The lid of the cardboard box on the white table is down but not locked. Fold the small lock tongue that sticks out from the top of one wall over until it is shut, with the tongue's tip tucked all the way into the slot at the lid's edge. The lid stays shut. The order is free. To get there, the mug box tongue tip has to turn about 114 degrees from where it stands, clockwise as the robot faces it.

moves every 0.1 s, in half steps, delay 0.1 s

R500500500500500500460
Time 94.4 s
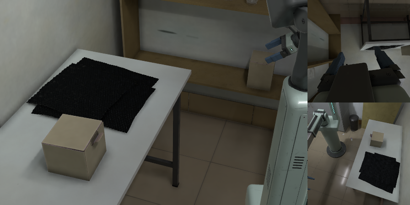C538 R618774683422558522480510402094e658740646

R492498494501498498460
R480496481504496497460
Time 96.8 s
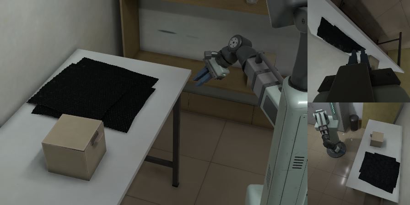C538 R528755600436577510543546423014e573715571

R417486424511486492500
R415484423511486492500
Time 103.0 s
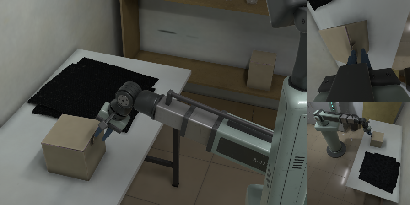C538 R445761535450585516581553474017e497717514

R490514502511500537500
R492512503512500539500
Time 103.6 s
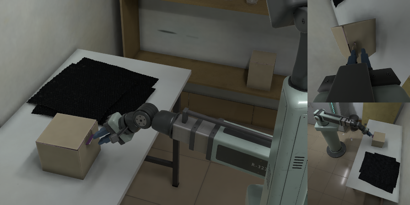C538 R442765535422557525554582483017e510733509

hold
R500498500
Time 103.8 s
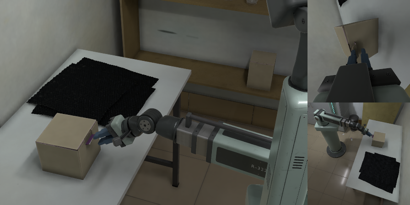C538 R442765535420553527551585484012e511734509

hold
hold
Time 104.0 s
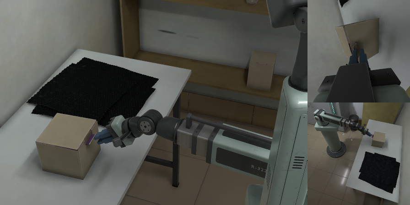C538 R442765535420553527551585484010e511734509

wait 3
R508504497498498495507
R516506494496498489500
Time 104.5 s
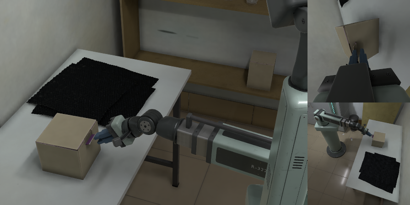C538 R443765535420554526552584484010e511734509

R513510495494498486500
R505514498493500483500
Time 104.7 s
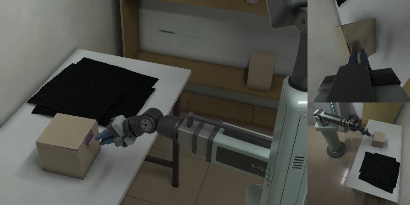C538 R444765535422557525555582483017e511733509

R497510501493500481500
R492502503494500480500
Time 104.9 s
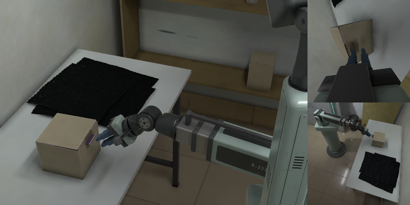C538 R444767535427564523561577480017e509731510

R489496504495500482500
R489490504495500482500
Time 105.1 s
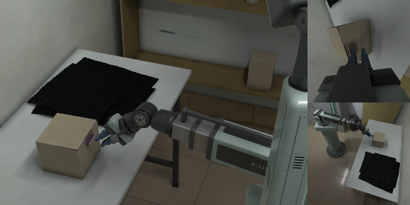C538 R443767535431569522566572479017e505728511

R492488503493500481500
R492488503493500481500
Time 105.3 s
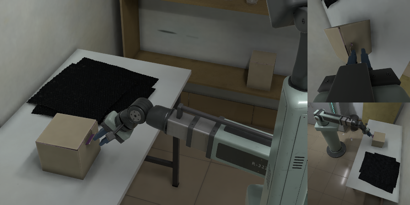C538 R442765535436574520571567478017e501725513

R489488504493500481500
R489490504493500481500
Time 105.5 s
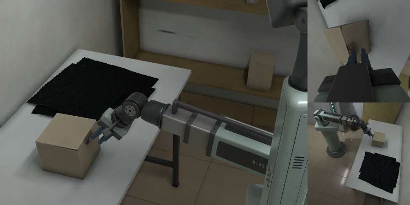C538 R442764536440578519574563476017e499723513

R489492504495500482500
R490492502495500482500
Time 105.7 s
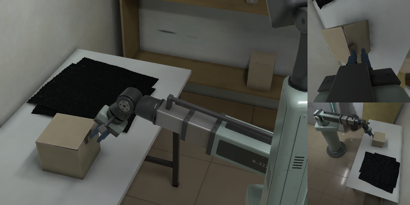C538 R440763536447583517579556475017e493719516

R493492501493500481500
R497490501493500481500
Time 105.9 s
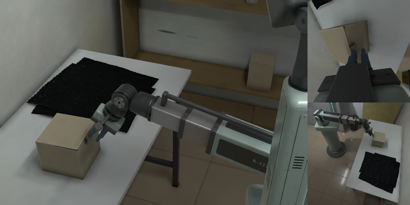C538 R439762536452587515583550474017e489716517

R499486502495500482500
R497484501495500482500
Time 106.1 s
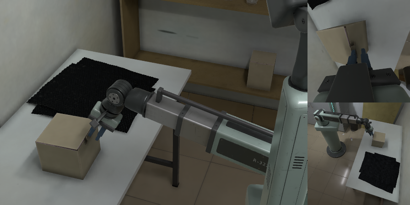C538 R439761536458590513586544473017e486713518

R493486501495500482500
R492492503496500485500
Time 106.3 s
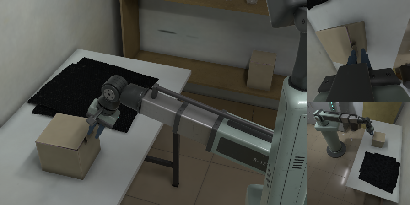C538 R439760536463592512588539472017e484712519

R495496502497500492500
hold
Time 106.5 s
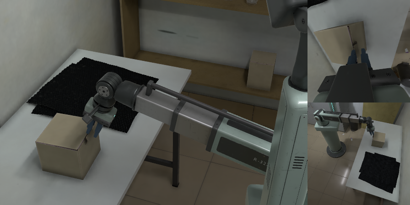C538 R438759537467594511590534472017e479709520

hold
hold
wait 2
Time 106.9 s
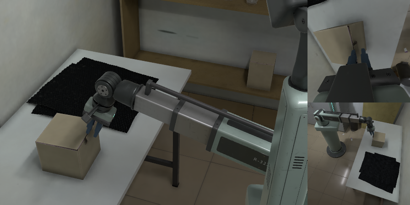C538 R438759537467594510590534472017e479709520

hold
R498504499
R498506499
R497508501
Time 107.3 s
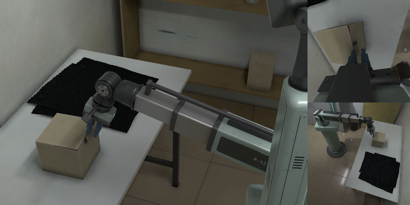C538 R438759537467594510590534472017e479710520

R497508501
R497508501501500503500
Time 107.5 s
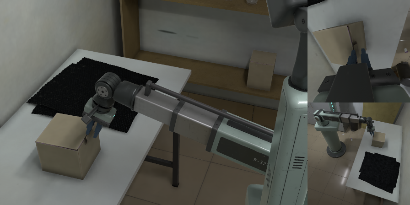C538 R438760537467594510590534472017e479710520

R497510501503500508500
R497512501504500515500
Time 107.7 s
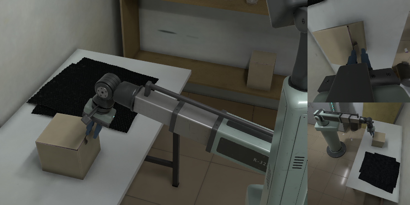C538 R437761537466593511589536472017e480712520

R498512499506500520500
R497510501508500529500
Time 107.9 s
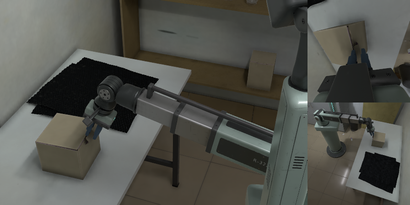C538 R437762537460591512587542472017e483714519

R497510501510500534500
R497508501511500537500
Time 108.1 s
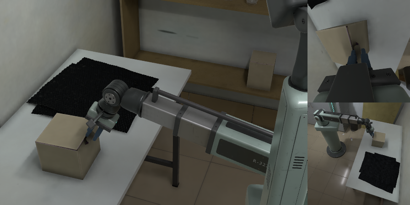C538 R437763537451586515582552474017e489718517

R496508500511500537500
R496506500513500537500
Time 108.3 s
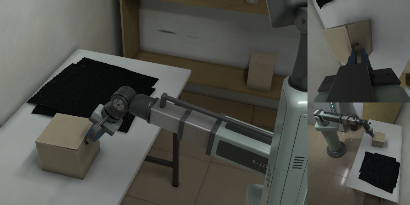C538 R437764537440578519574563476017e495723515

R497504501511500537496
R497500501510500534500
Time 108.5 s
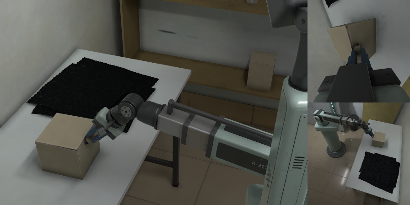C538 R436764537430568522565573480017e500728513

R496500503509500531500
R497500501506500520500
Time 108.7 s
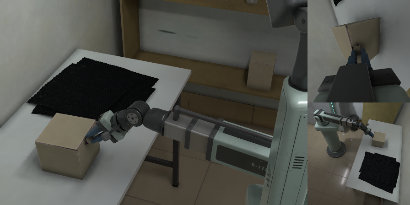C538 R436764537422558524556581482017e504733512

hold
hold
